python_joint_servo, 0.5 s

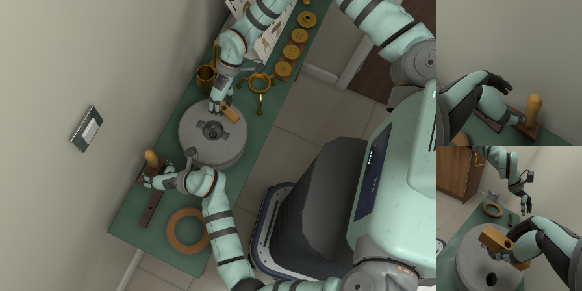R joints 91 56 -125 93 -5 28 86, 439 -159 949, -21 16 -96, 41 91 6, 18, tips 12 25 104, 17 56 105, 3 56 105. L joints 39 22 -54 85 12 -78 153, 568 60 918, 52 -48 -71, -68 -73 0, 51, tips 12 -7 105, 18 -71 106, 4 -71 106. Torso joints 355. Camera 309 298 2119, 9 -28 -95, -95 -31 0
right.servo_j([1.583, 0.969, -2.182, 1.621, -0.090, 0.493, 1.509])
right.gripper.move(0.018)
right.move_thumb(0.012, 0.025, 0.104)
right.move_index(0.017, 0.056, 0.105)
right.move_middle(0.003, 0.056, 0.105)
left.servo_j([0.676, 0.380, -0.934, 1.487, 0.211, -1.354, 2.676])
left.gripper.move(0.051)
left.move_thumb(0.012, -0.007, 0.105)
left.move_index(0.018, -0.071, 0.106)
left.move_middle(0.004, -0.071, 0.106)
torso.move(0.355)

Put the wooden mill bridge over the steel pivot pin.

right.servo_j([1.505, 0.717, -2.139, 1.281, -0.220, 0.800, 1.347])
right.gripper.move(0.003)
right.move_thumb(0.013, 0.041, 0.099)
right.move_index(0.017, 0.046, 0.102)
right.move_middle(0.004, 0.051, 0.104)
left.servo_j([0.674, 0.381, -0.934, 1.492, 0.210, -1.357, 2.677])
left.gripper.move(0.052)
left.move_index(0.018, -0.072, 0.106)
